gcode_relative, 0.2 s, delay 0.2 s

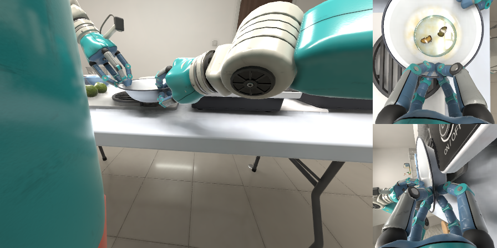R 293 343 816, -1 95 -30, -70 -22 -68, 9, tips 0 -8 122, 14 0 120, 0 14 121, -8 0 124. L 238 471 822, 39 -38 -84, -6 -92 39, 2, tips 0 8 122, 7 0 122, 0 -8 123, -8 0 122. Camera 138 71 875, 57 69 -44, 77 -63 0

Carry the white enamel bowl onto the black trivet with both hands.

T1 G91 G1 X0.0 Y-2.2 Z0.3 A0.1 B0.0 C-0.4 S35.5
T1 M100 (thumb) 0.0 -2.2 -0.3
T1 M100 (index) 2.0 0.0 0.0
T1 M100 (middle) 0.0 1.0 0.0
T1 M100 (ring) -5.8 0.0 -1.3
T2 G91 G1 X0.0 Y0.0 Z0.0 A0.0 B0.0 C0.0 S0.0
